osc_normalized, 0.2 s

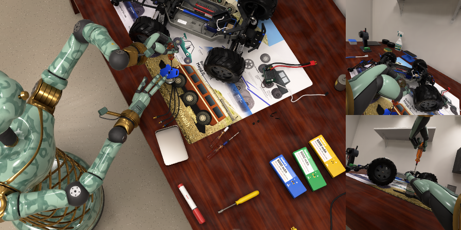R 334 320 773, -20 70 -68, 58 65 49, 24, tips 46 87 63, 23 119 83, 4 129 86. L 422 401 965, 82 19 -54, 30 -95 13, 0, tips 13 -35 103, 15 -41 103, 6 -39 51. Camera 682 -334 2443, -13 34 -93, 95 31 -2

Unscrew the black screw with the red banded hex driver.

[0.000, -0.003, 0.001, 0.000, 0.000, 0.000, 0.76, 0.000, 0.000, 0.000, 0.000, 0.000, 0.000, 0.006, -0.003, 0.000, -0.006, 0.011, -0.001, -0.004, -0.003, 0.213, 1.00, 0.000, 0.000, 0.000, 0.000, -0.005, 0.008, 0.000, 0.000, 0.000]
